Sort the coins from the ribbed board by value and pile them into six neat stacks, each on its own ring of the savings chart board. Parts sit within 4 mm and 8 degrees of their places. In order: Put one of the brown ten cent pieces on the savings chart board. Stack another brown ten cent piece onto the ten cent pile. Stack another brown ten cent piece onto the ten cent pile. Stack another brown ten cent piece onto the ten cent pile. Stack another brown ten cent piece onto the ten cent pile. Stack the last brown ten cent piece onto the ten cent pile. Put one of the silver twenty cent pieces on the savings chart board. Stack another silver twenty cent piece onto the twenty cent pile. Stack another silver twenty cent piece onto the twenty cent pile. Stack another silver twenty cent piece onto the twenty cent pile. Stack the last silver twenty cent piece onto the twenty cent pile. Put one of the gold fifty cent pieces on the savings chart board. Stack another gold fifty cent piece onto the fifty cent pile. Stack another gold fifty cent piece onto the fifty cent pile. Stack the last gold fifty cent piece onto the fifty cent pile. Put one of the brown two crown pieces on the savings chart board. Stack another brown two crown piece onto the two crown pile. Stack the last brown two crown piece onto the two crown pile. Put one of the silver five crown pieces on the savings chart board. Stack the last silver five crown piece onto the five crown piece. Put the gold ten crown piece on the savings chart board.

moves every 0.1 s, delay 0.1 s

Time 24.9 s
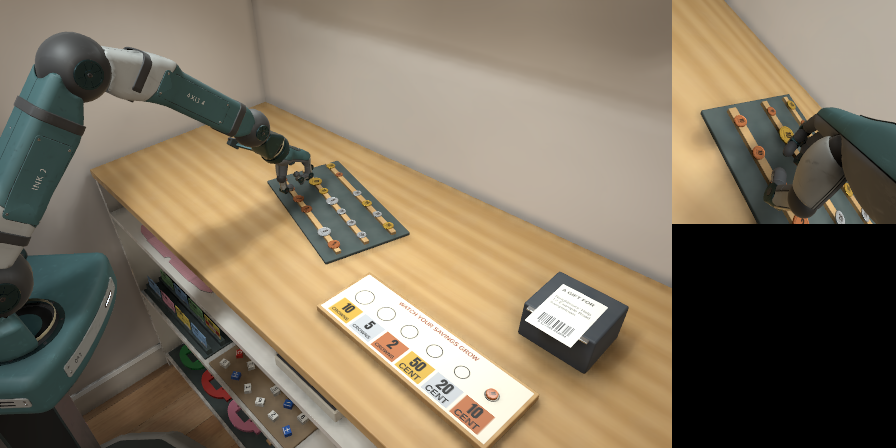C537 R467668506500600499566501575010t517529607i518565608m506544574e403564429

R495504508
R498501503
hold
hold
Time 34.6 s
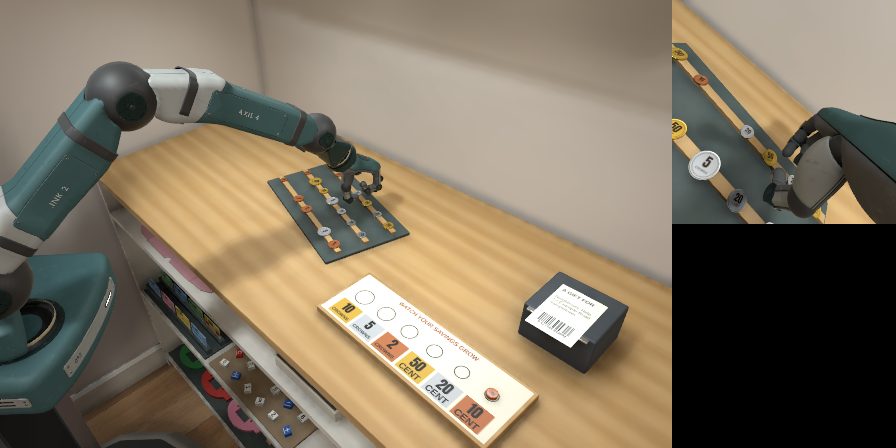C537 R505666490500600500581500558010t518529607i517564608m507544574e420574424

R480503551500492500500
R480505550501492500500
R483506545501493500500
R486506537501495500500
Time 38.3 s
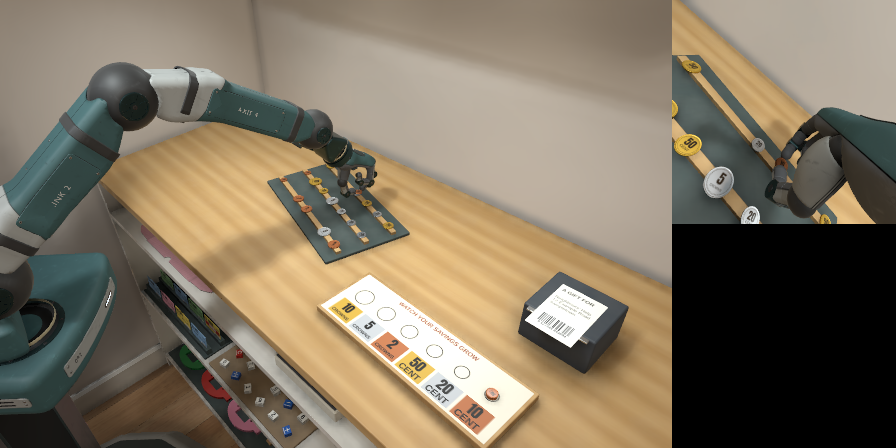C537 R505666490501600500582499558005t518532607i518560608m507544563e419574424

R520500448499509501500
R520500448500509500500
R519500448500509500500
R520500448499509500500
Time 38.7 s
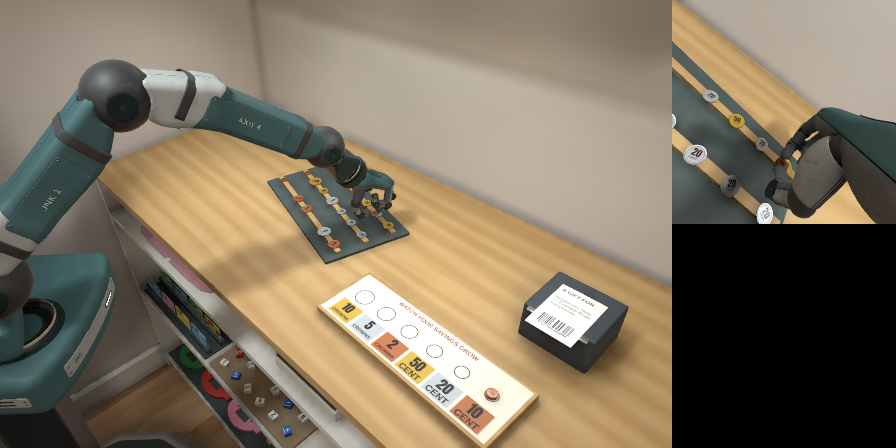C537 R513666468500600500589500546005t518532607i518560608m507545563e421570415

R520499448499509500500
R519499448500509500500
R519500448500509500500
R519500447499509500500
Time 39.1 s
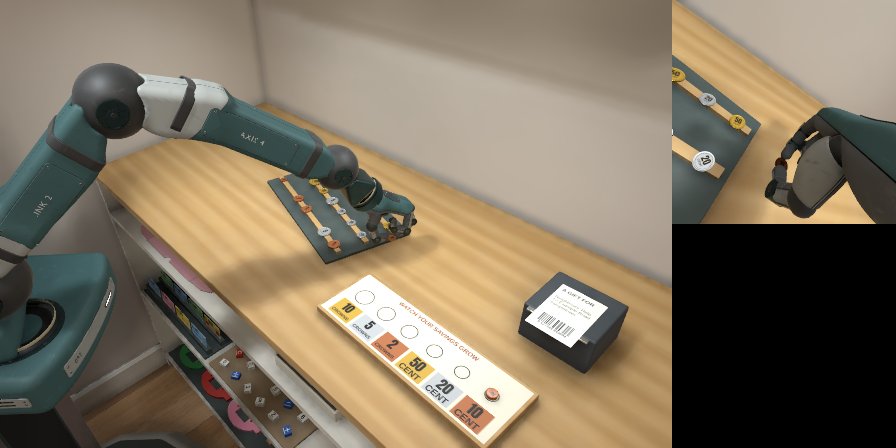C537 R521666446500600500594500534005t518532607i518560608m507545563e423568407

R519500447499509500500
R519500448500509500500
R519500448500509499500
R519500448500509499500
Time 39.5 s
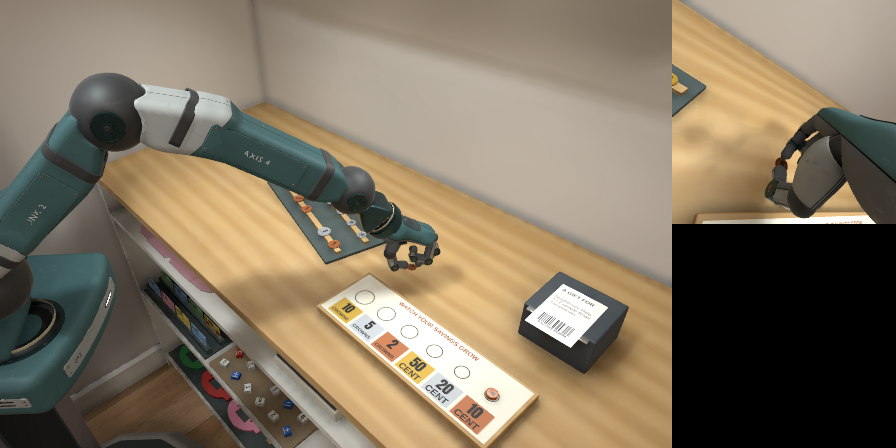C537 R529666424500600500598500520005t518532607i518560608m507545563e426569399

R519500447500509500500
R519500447499509500500
R519500448499508500500
R519499448500508500500
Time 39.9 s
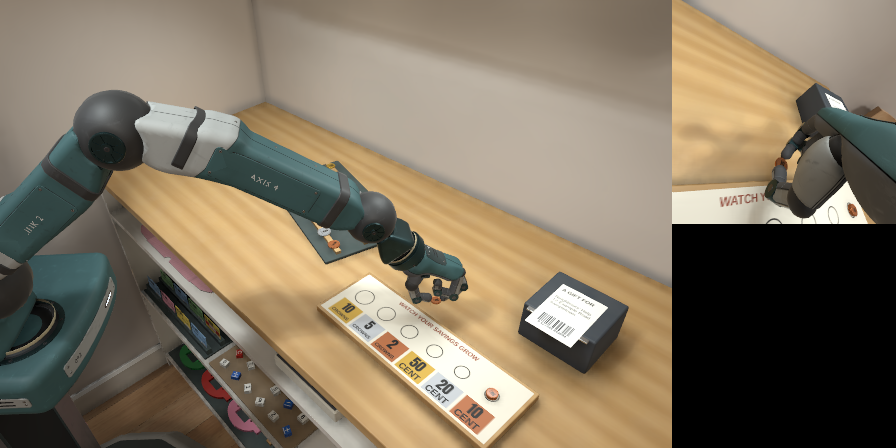C537 R536666402500600500600500507005t518532607i518560608m507545563e430572391

R518500447500508500500
R518502447500508499500
R518503449500508499500
R516504455500507500500
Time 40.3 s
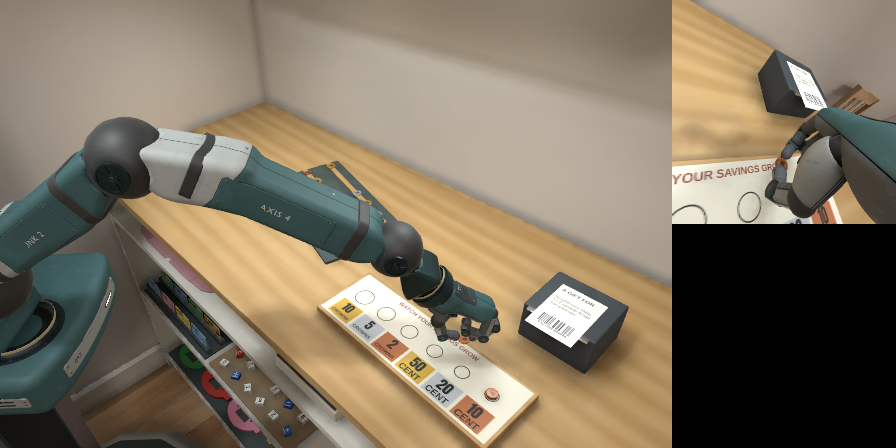C537 R544666380500600500600500495005t518532607i518560608m507545563e435578382

R513504463500505500500
R509504474499503499500
R505503483500502499500
R502502491
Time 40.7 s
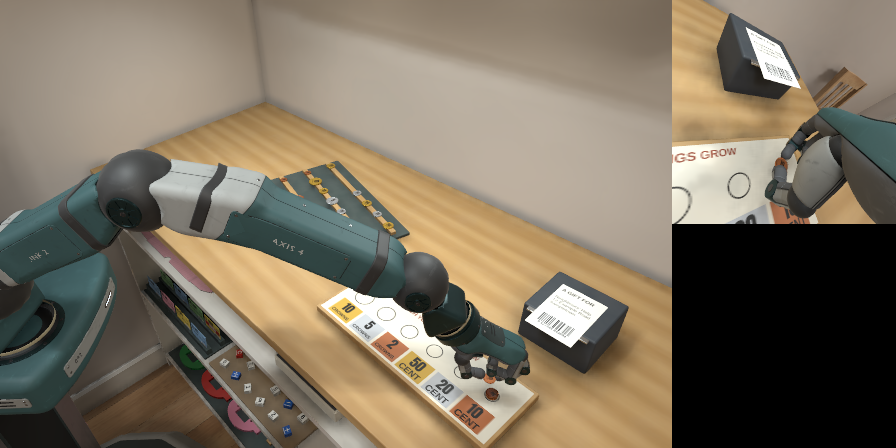C537 R550668365500600500599500487005t518532607i518560608m507545563e439585376

hold
R500500499500500500500
hold
R500501500
R499505500
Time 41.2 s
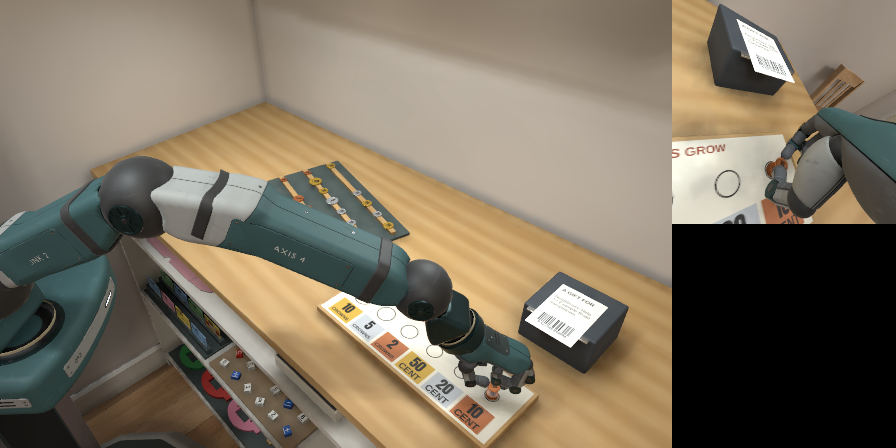C537 R551668362500600500599500485005t518532607i518560608m507545563e439586375

R499508500
R500507500
R500504500t500503499i501495498
R500502500t500501499i500498499
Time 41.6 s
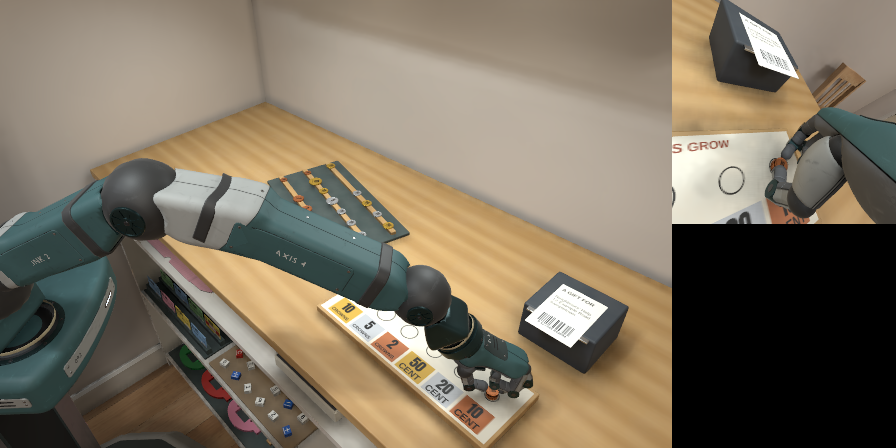C537 R550671362500600500599500485005t518532607i518560608m507545563e440587375

Rt500499500i500501500
Rt500497501i500503500
Rt500497501
Rt500500499m500499504
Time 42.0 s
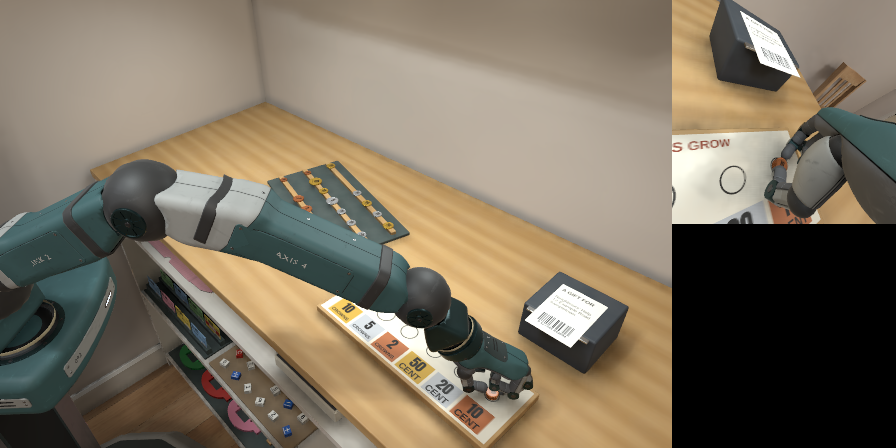C537 R550671362500600500599500485007t518531607i518561608m507545563e440587375

R500499500t500500499i500503499m500498507
R500496500m500498507
R500492501m500500506
R498491504500499500500i499500500m500501504
